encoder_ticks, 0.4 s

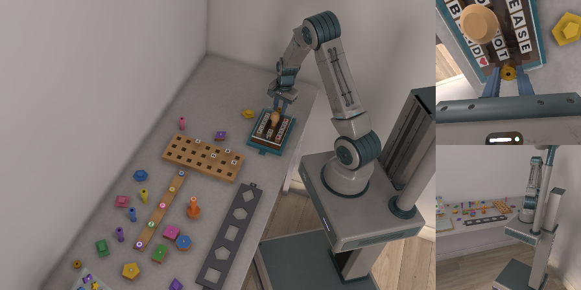R joints 69 38 -14 117 18 27 -136, 132 -438 66, -1 0 -100, 63 -77 -1, 25. Torso joints 577. Base. Camera 772 821 1413, -19 -63 -75, -97 24 5
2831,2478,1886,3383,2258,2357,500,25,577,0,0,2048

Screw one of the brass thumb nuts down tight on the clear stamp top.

2809,2485,1858,3382,2299,2362,593,15,576,0,0,2048
